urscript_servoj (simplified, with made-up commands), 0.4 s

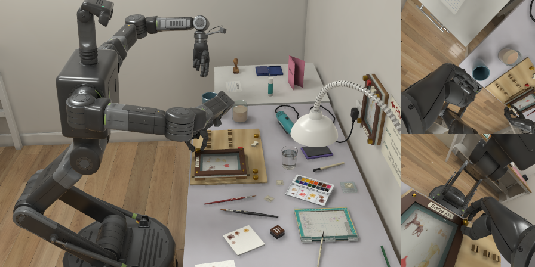R joints 89 10 -100 74 121 -94 -116, 400 -7 56, -1 1 -100, -100 3 1, 20, tips 15 29 124, 24 65 125, 7 63 125, -10 40 66, -21 39 59. L joints 116 79 -109 87 119 -91 92, 421 402 201, -9 -88 -47, -5 -46 88, 23, tips 15 -27 124, 24 -66 125, 6 -66 125, -10 -40 66, -21 -39 59. Torso joints 232. Base. Camera 513 -1607 1117, -5 85 -53, 100 3 -5
right: servoj([1.5522, 0.1673, -1.7386, 1.2843, 2.1079, -1.6320, -2.0299])
right: rq_move(202)
right: set_thumb([0.015, 0.029, 0.124])
right: set_index([0.024, 0.065, 0.125])
right: set_middle([0.007, 0.063, 0.125])
right: set_ring([-0.010, 0.040, 0.066])
right: set_little([-0.021, 0.039, 0.059])
left: servoj([2.0203, 1.3852, -1.8962, 1.5216, 2.0693, -1.5803, 1.5998])
left: rq_move(193)
left: set_thumb([0.015, -0.027, 0.124])
left: set_index([0.024, -0.066, 0.125])
left: set_middle([0.006, -0.066, 0.125])
left: set_ring([-0.010, -0.040, 0.066])
left: set_little([-0.021, -0.039, 0.059])
set_torso([0.232])
set_base([0.000, 0.000, 0.0000])

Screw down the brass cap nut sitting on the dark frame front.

right: servoj([1.5514, 0.1418, -1.7484, 1.2656, 2.0856, -1.6661, -2.0809])
right: rq_move(213)
right: set_index([0.024, 0.057, 0.125])
right: set_middle([0.006, 0.061, 0.125])
right: set_ring([-0.010, 0.040, 0.065])
left: servoj([2.0199, 1.3839, -1.8963, 1.5212, 2.0700, -1.5799, 1.6001])
left: set_little([-0.022, -0.039, 0.059])
set_base([0.000, 0.000, 0.0004])
